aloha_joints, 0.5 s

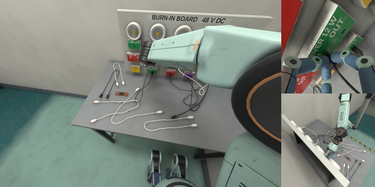R joints -33 13 95 115 -30 76, 602 256 956, 75 3 -66, -66 -3 -75, 9, tips 0 -7 140, 13 6 143, -15 5 144. Torso joints 87. Base. Head 10 54. Camera 74 223 1323, 58 10 -80, 17 -99 0
[-0.570, 0.221, 1.664, 2.012, -0.521, 1.331, 0.06, 0.000, -0.007, 0.140, 0.013, 0.006, 0.143, -0.015, 0.005, 0.144, 0.087, 0.000, 0.000, 0.000, 0.172, 0.935]

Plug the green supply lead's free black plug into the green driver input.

[-0.618, 0.130, 1.744, 2.013, -0.569, 1.347, 0.10, 0.000, -0.014, 0.143, 0.016, 0.009, 0.145, -0.016, 0.008, 0.146, 0.087, 0.000, 0.000, 0.001, 0.172, 0.935]
